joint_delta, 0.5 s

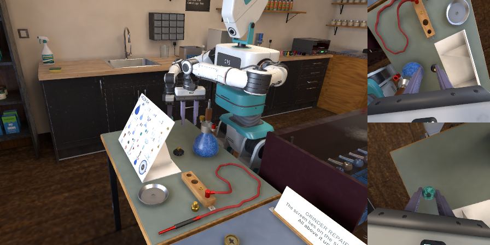R joints 51 60 -68 122 -113 89 -96, 359 -252 67, 0 0 -100, 43 90 0, 44. L joints 97 36 -92 107 -84 90 -33, 424 130 217, -1 0 -100, 97 -25 -1, 44. Torso joints 380. Base. Camera 907 1040 687, -41 -81 -42, -90 43 3

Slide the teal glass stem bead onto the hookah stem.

R648383507561624638545495 L494474501417492503443500 B500500500
